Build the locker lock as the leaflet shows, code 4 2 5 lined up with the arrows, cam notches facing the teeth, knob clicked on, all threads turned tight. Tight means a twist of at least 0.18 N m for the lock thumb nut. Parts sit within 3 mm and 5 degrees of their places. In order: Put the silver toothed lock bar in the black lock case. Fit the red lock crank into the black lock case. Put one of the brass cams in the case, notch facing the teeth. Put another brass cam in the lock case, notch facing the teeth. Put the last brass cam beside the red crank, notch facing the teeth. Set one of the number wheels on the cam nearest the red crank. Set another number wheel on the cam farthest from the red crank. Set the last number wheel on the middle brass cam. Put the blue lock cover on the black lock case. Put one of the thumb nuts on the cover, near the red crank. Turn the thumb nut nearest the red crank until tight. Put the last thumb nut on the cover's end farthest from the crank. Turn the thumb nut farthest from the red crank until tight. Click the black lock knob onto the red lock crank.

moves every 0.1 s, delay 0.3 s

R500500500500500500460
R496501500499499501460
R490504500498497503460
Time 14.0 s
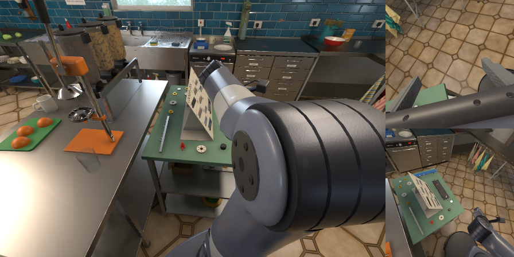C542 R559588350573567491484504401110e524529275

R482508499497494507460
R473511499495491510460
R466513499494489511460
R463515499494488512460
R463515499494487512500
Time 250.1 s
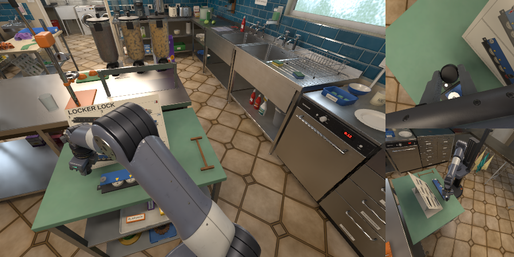C542 R391652354466594504510499599031e470556312

R554496508500508499500
R555496508500509499500
R554497508500509500500
R553497507501509500500
R553496507501509500500
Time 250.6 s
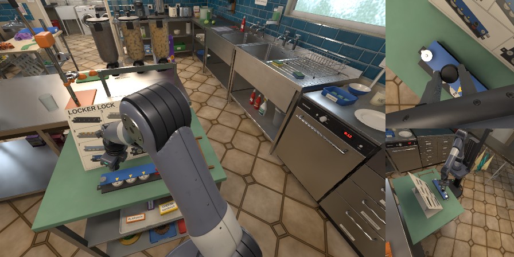C542 R421650358468594509526500596031e487544309

R551496507500508500500
R549497507500507500500
R540497506500506500500
R528498504500505500500
R515499502
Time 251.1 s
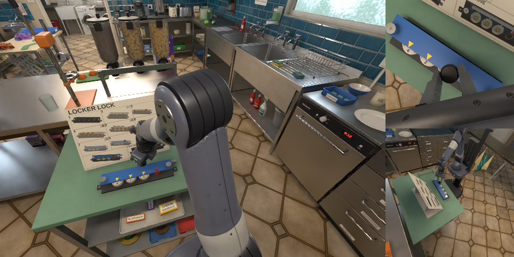C542 R449649363469594515542499591031e502537305

hold
hold
hold
hold
hold
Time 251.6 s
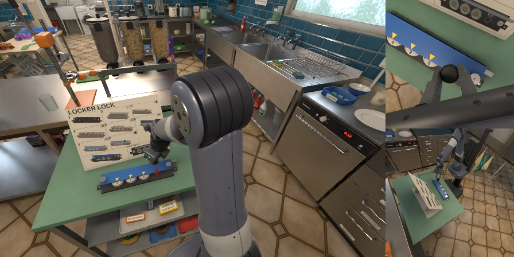C542 R459648364470594517547499588031e508535303

R500500500
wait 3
R501506499
R501513499
R501519499
R501521498
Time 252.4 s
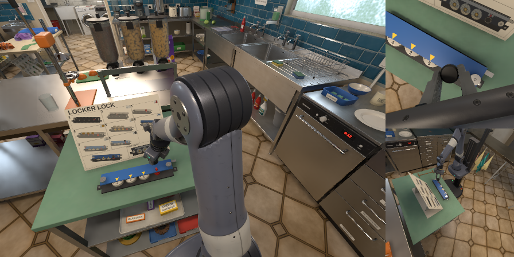C542 R459649364470594517547499588031e508535303

R501519499
R501514500501500500500
R501510499
R501506499
R501504500
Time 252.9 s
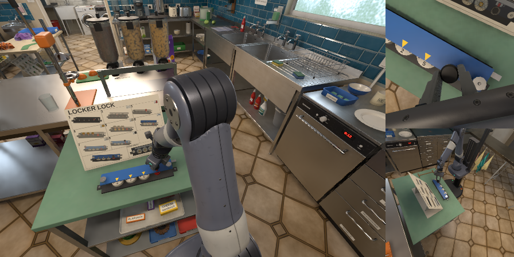C542 R459659364470594517547499588031e504538309

hold
hold
hold
hold
R500502499
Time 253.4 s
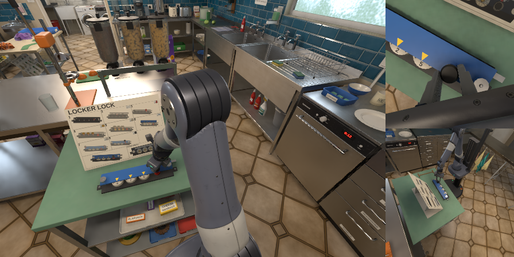C542 R459662364470594517547499588031e503539311

R500505499
R501507500
R501507500
R501510500
R501512500
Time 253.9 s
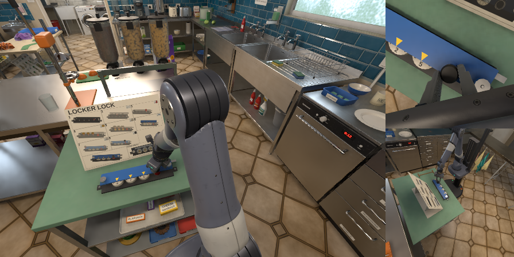C542 R459663364469594517547499588031e502539312

R501515500
R501516500
hold
hold
hold
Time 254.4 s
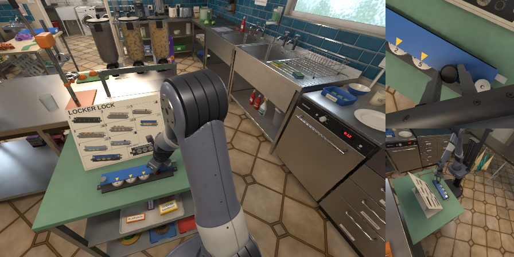C542 R459663365468593518547499588031e502540314

R501510499
R501505499
R501501499
R501498499
R501496500
R501496500
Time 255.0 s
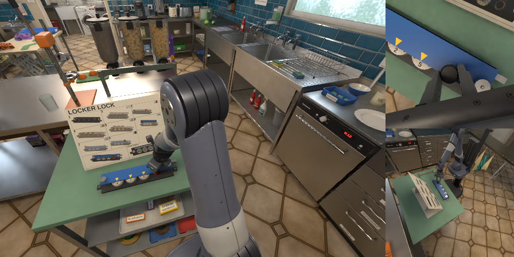C542 R459663364469593518547499588031e502540312

R501496500
hold
hold
R501498500
R501499500500500500515
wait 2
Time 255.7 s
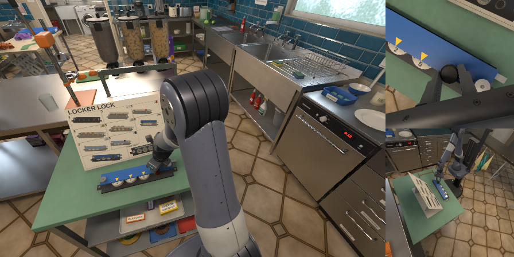C542 R459663364470594517547499588031e502539312

hold
hold
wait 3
R501501499
hold
hold
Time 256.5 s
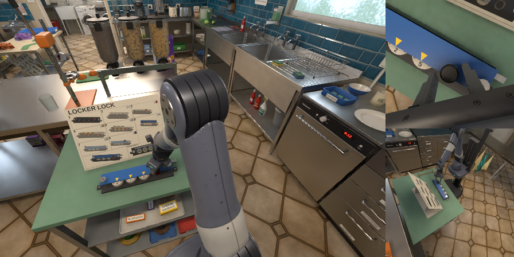C542 R459663364470594517547499588046e502539312

hold
R501491500
R502482499
R505471494501501499500
R509464488502501497500
R514460482502501495500
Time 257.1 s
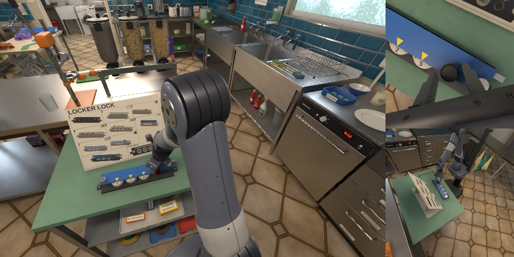C542 R459661364470594517547499588046e503539311

R517459479502501494500
R518461478503501494500
R516467481503501495500
R512475486501500496500
R507484491500500497500
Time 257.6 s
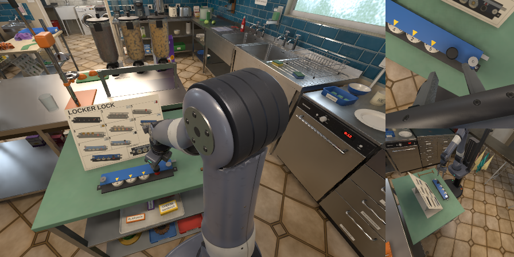C542 R466640356478595522548492587046e513531292

R503493497
R501498499500500499500
hold
hold
hold
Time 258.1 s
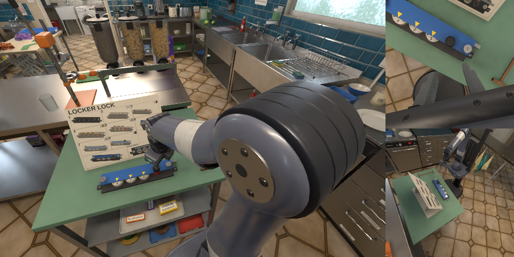C542 R470631350483596524548487587046e522529279

hold
hold
hold
hold
hold
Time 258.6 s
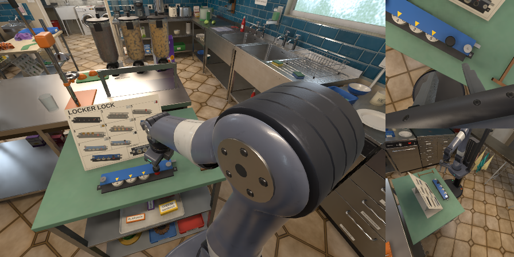C542 R470631350483596524548487587046e521529279

hold
hold
hold
hold
hold
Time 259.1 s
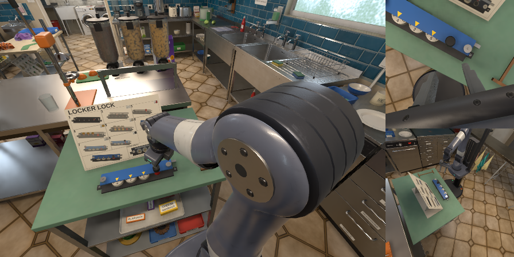C542 R470631350483596524548487587046e521529279

done
